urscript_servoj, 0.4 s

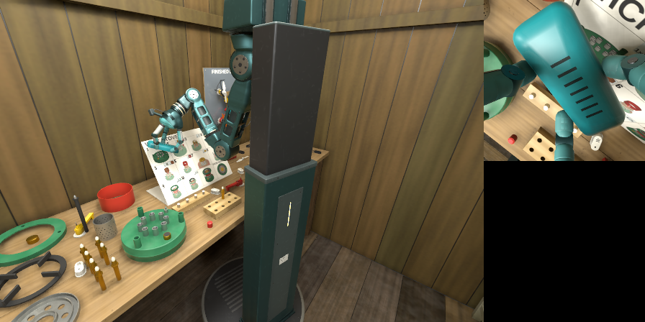R joints -24 11 135 62 -108 131, 325 258 1032, 9 36 -93, 36 -88 -31, 61, tips 0 -36 152, 39 22 153, -31 18 152. Torso joints 721. Base. Camera -583 489 1352, 75 -53 -40, -57 -82 1
servoj([-0.4194, 0.1908, 2.3586, 1.0837, -1.8931, 2.2874])
rq_move(149)
set_thumb([0.000, -0.036, 0.152])
set_index([0.039, 0.022, 0.153])
set_middle([-0.031, 0.018, 0.152])
set_torso([0.721])
set_base([0.000, 0.000, 0.0000])

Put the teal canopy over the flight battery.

servoj([-0.1471, 0.1560, 2.4379, 1.1869, -1.9252, 2.2923])
rq_move(175)
set_thumb([0.000, -0.034, 0.152])
set_index([0.032, 0.018, 0.152])
set_middle([-0.027, 0.015, 0.151])
set_base([0.000, 0.000, -0.0003])
